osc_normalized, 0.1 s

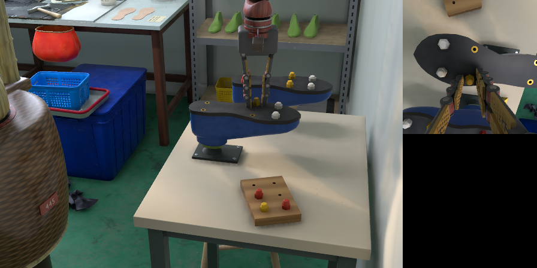R 550 411 156, 0 0 -100, -94 -35 0, 24. Camera 907 -718 697, -36 80 -48, 92 40 -3

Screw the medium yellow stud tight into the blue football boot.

[0.000, 0.000, 0.000, 0.000, 0.000, 0.000, 1.00]
